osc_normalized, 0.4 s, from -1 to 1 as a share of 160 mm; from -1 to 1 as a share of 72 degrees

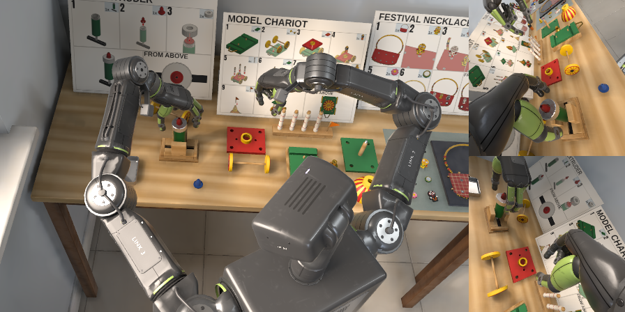R 448 -185 200, 0 1 -100, 97 26 0, 17, tips 15 25 124, 15 69 125, 6 44 74, -9 40 66, -21 39 59. L 544 21 129, -1 -1 -100, 24 97 -1, 71, tips 16 -4 124, 24 -90 126, 6 -90 126, -10 -41 61, -21 -39 55. Base. Camera -202 369 1132, 48 -35 -81, -49 -87 9

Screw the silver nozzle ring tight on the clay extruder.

[0.001, -0.004, -0.001, 0.000, 0.000, 0.000, 0.65, 0.000, 0.000, 0.000, 0.000, 0.000, 0.000, 0.000, 0.000, 0.000, 0.000, 0.000, 0.000, 0.000, 0.000, 0.000, -0.068, 0.066, 0.315, 0.001, 0.002, 0.053, -0.46, 0.000, 0.000, 0.000, -0.001, 0.006, 0.000, 0.000, 0.000, 0.000, 0.001, -0.001, 0.009, -0.003, 0.000, 0.014, 0.000, 0.000, 0.000]
